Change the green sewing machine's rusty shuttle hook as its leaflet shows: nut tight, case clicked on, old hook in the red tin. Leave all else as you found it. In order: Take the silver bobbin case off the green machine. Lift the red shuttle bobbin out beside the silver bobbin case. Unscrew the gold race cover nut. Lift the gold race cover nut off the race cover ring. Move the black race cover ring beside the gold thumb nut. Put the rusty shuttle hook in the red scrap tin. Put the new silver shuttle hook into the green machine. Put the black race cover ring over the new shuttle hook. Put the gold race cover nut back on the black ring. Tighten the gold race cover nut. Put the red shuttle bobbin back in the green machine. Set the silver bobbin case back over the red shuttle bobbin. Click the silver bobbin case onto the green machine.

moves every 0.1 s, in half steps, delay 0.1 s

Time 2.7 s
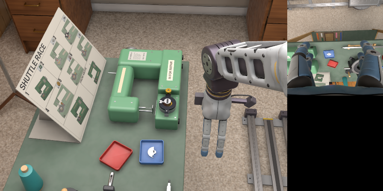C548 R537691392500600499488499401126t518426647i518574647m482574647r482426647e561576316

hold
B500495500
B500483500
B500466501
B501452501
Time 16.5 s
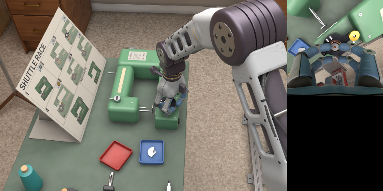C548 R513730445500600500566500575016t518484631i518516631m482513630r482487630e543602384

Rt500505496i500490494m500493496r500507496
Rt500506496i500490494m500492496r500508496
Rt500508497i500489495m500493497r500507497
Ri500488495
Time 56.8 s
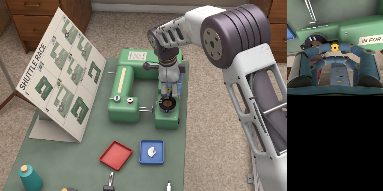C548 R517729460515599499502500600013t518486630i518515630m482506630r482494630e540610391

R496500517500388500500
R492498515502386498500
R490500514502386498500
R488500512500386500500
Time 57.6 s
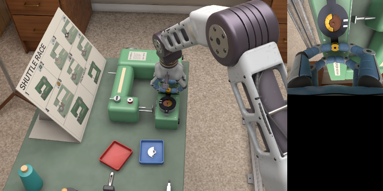C548 R512728465499599515400500497013t518486630i518515630m482506630r482494630e543606389

R485500496502396500500
R487500492502396500500
R488500490500396498500
R490500489500404498500
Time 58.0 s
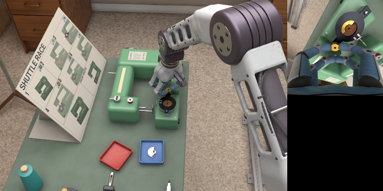C548 R508728463490599511429500429013t518486630i518515630m482506630r482494630e544606389

R493500491500416500500
R495498493500440500500
R497496496500470500500
hold
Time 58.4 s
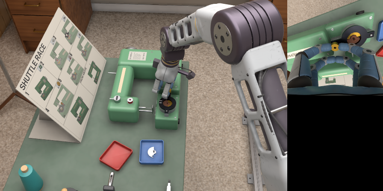C548 R507728462486599505466500406013t518486630i518515630m482506630r482494630e545607390

hold
R500498500500500500500
hold
hold
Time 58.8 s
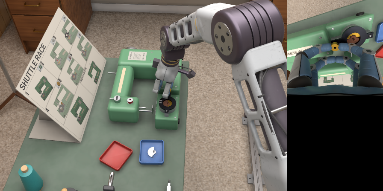C548 R507728462486599505467500406013t518486630i518515630m482506630r482494630e545607390

R500490500
R502482500500502500500
R503478504500516500500
R503484510500538500500
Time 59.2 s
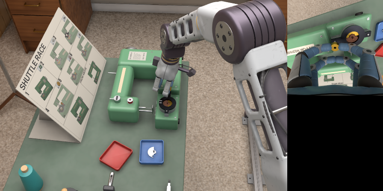C548 R507724462486599506459500409013t518486630i518515630m482506630r482494630e545605389

R507490517500566500500
R509496523500590500500
R511500523500602502500
R513500520500606502500
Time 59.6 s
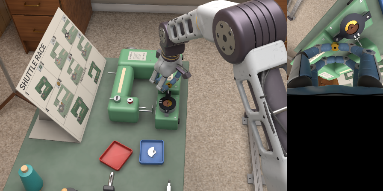C548 R509724466492599513417500444013t518486630i518515630m482506630r482494630e545605388

R517500518500606500500
R516500516500608500500
R516500512500610500500
R516500510500610502500
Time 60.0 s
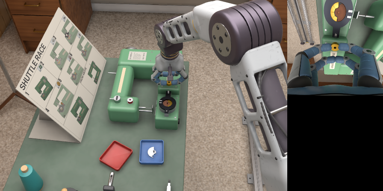C548 R513723470503599515402500519013t518486630i518515630m482506630r482494630e543607389

R515500508500612502500
R515500504500612500500
R512502502500612500500
R510500501500612502500
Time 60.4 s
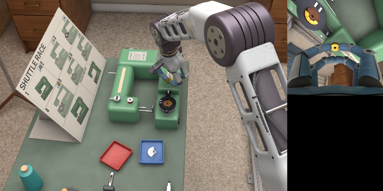C548 R516724471513599508446500584013t518486630i518515630m482506630r482494630e541611392

R508500499500612502500
R504500497500612500500
R500500498500612500500
R496500499500612502500
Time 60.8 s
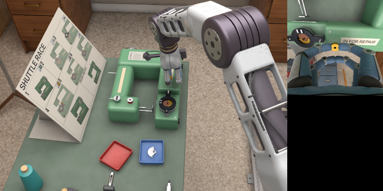C548 R517723470515599497525500597013t518486630i518515630m482506630r482494630e541615396

R492500499500612502500
R490500501498612502500
R489502506498612502500
R489500508500610500500
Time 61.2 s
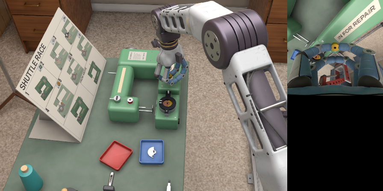C548 R515723470507599487588500548013t518486630i518515630m482506630r482494630e542619399

R489504508500598500500
R489506508500582502500
R493512507500552502500
R498520502500522500500
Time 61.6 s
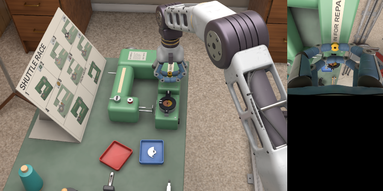C548 R513725471499599485600500492013t518486630i518515630m482506630r482494630e544621401

R500522500
R500518500
R500512500
hold
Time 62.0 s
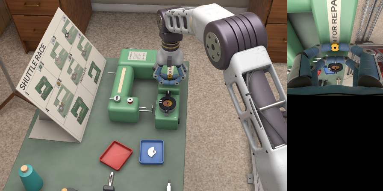C548 R513729472498599485599500489013t518486630i518515630m482506630r482494630e543623402

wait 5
R500502498
hold
hold
R500500500t500507496i500490495m500490494r500509494
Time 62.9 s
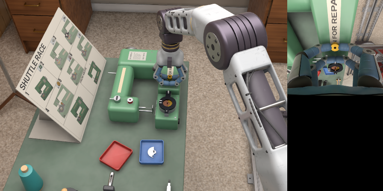C548 R513729471499599485599500489013t518486630i518515630m482506630r482494630e543622402

Rt500503498i500495498m500496498r500504498
Rt500499500i500499500m500500501r500500501
Ri500501500m500501500r500499500
Rt500499500
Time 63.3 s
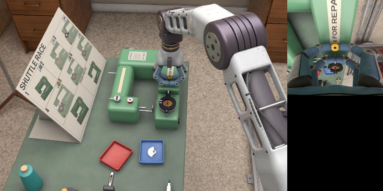C548 R513729471499599485599500489016t518484631i518516631m482507631r482494631e543622402

Ri500501500m500501499r500499499
R500498500t500498500i500502500m500502500r500498500
R500488498t500494500i500506500m500507500r500493500
R499474496t500499500i500501500m500505500r500495500
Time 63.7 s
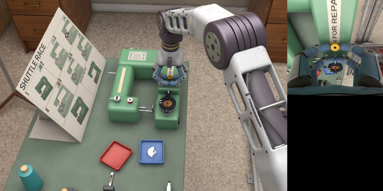C548 R513728471499599485599500489021t518482631i518518631m482509630r482491630e543622402

R498474484502500500500t500498500i500503500m500508500r500492500
R497482468506502499500t500497500i500504500m500509501r500491501
R494492444510502499500t500492502i500508500m500511501r500489501
R491498425514500500500t500490501i500510499m500512500r500488500
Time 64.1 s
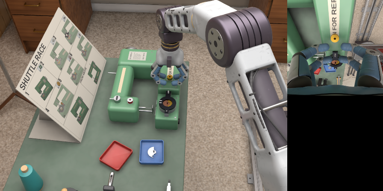C548 R512724465499599489599500489031t518477631i518523631m482520631r482481631e544613395

R490500419514498500500t500489502i500512504m500512500r500488500
R493500426514500498500t500491504i500512508m500512504r500488504
R494502448510500499500t500495503i500507507
R497500466506500499500i500502502
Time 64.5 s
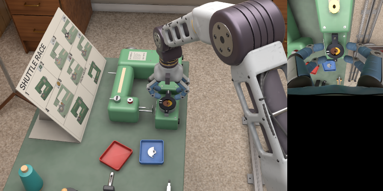C548 R511724450500600499599500489056t519465635i518537637m482533634r482467634e543602384

R498500484i500498498
R499500494t500500499i500498497
hold
hold
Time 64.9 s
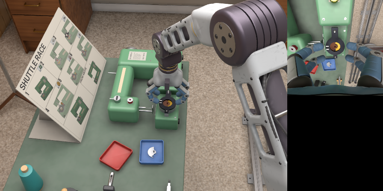C548 R510724448500600500599500489054t518465634i518535635m482535635r482466635e543600382

hold
hold
Rt500500501
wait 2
R500514500
R500526500
R498530500
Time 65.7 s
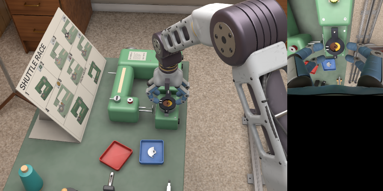C548 R510726448500600500599500489054t518465635i518535635m482535635r482466635e542602384

R500524500t500502498i500498498m500499498r500501498
R500520500t500505496i500495496m500495496r500504496
R500514500r500504496
R500508500i500496498m500496498r500504498
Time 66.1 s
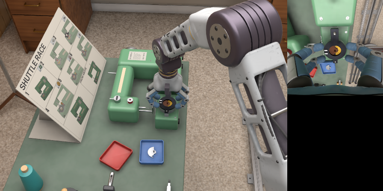C548 R510731448500600500599500489048t518468632i518532632m482532632r482468632e541604385

Rt500501499i500498499m500498499r500502499
R500502500t500498502m500496499r500503499
Rt500501502i500496498m500493498r500507498
Rm500494498
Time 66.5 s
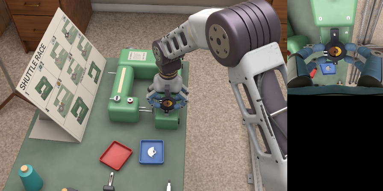C548 R510731448500600500599500489046t519468633i518530631m482530631r482470631e541604386

Rt500503500m500493498
Rt500503499i500494498r500508497
Rt500504499m500491497r500509497
Ri500493498r500510497
Rt500505498i500492497m500490496r500511496
Ri500491497m500489496r500512496
R500502500t500506498i500490497m500488496
hold
R500500500
R500492500
R500482500
R500472500
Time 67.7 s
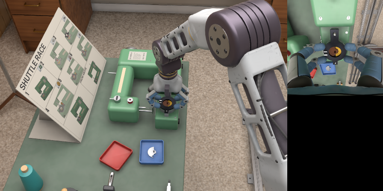C548 R510730448500600500599500489045t519469633i518530630m482530631r482469631e542603385

R500470502
R502472514
R503478532
R507488562
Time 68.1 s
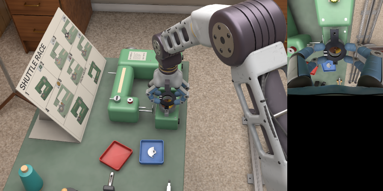C548 R511724450500600500599500489045t519469633i518530630m482530631r482469631e543602384

R509496588
R512500607
R513498617
R513498617
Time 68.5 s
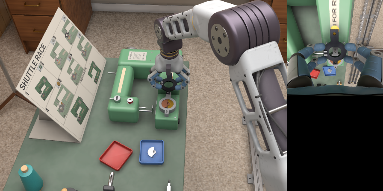C548 R513723469500600499599500489045t519469633i518530630m482530631r482469631e544614396

R512502609
R511508585
R507512558t500506497i500491498
R502518530
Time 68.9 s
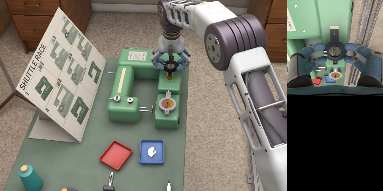C548 R515724490500600499599500489045t519470633i518530630m482530631r482469631e544630407

R502524512
R500522502
R500516500
hold
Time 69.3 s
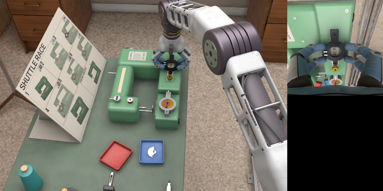C548 R515729492500600500599500489044t519470632i518530631m482530631r482470631e544633408

R500504500
hold
hold
Rt500505497i500493498m500491497r500509497
R498500500t500502499i500498499m500497499r500503499
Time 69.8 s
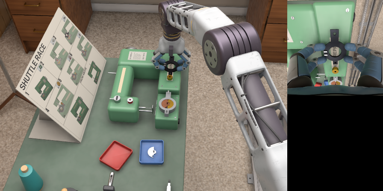C548 R515729492500600500599500489044t519470632i518530631m482530631r482470631e544633408

Rt500500501i500501500m500501500r500499500
R500500500t500499502
Rt500498502i500501500m500501500r500498500
Rt500498503i500502500m500502500r500498501
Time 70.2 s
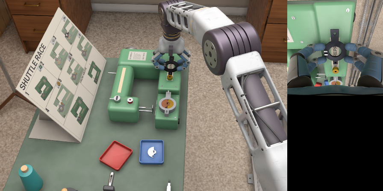C548 R515729492500600500599500489046t519469634i518531631m482531631r482469630e544633408

R500498500t500497504i500503502m500503501r500497503
R500488500
R500476498t500497502
R498468488t500500499i500501502m500502502r500499502
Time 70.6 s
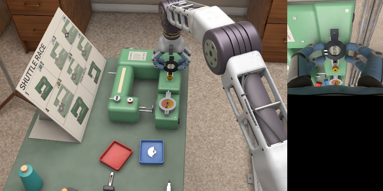C548 R515727492500600500599500489052t519466637i518534633m482533632r482466633e544632408

R496468472496502501500t500502496i500498498m500498499r500502498
R494482446492500499500t500506494i500494498m500494498r500506497
R493494424490500499500t500508495i500491497m500490498r500509497
R490500402488500502500t500509497i500489499m500489499r500510499
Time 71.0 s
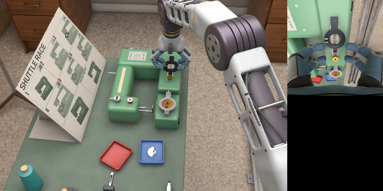C548 R514723482500600496599500489042t519472632i518529631m482529631r482471631e544623402

R487500389484500502500i500489500m500489500r500510500
R487502383482500503500t500506500i500489500m500490500r500511500
R487502385484500500500i500495500m500495500r500506500
R487502399486500500500t500506500i500495500m500496500r500505500
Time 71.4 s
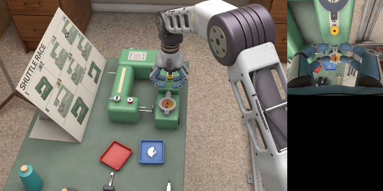C548 R511723458498599485599500488022t519480631i518517631m482517631r482482631e544610393

R490502417488500502500t500497499i500498499m500498499r500502499
R495502442490500501500t500500498i500493497m500493497r500507497
R497500464494500501500t499500500i500499500m500499500r500501500
R498500484t500503501
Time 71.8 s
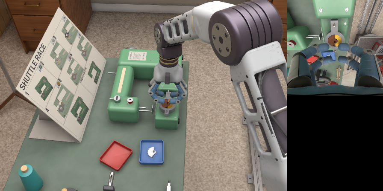C548 R510723444498598479599500489017t519480630i518513629m482513629r482487629e543605388

R499500494498500500500t500503500i500498500m500498500r500502500
R500500500t500502500i500501500m500501500r500499500
Rt500503500i500501500m500501500
Rm500502501
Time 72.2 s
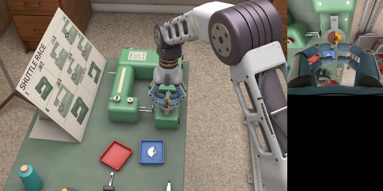C548 R510723443497598478599500489014t518484630i518514630m482514630r482486630e543605387

hold
hold
R500512500
R500524500
R500528500
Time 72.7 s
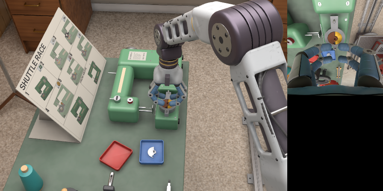C548 R510725443497598478599500489014t519485631i518515630m482515631r482485630e543606388

R500524500
R500518500
R500514502
R500508502
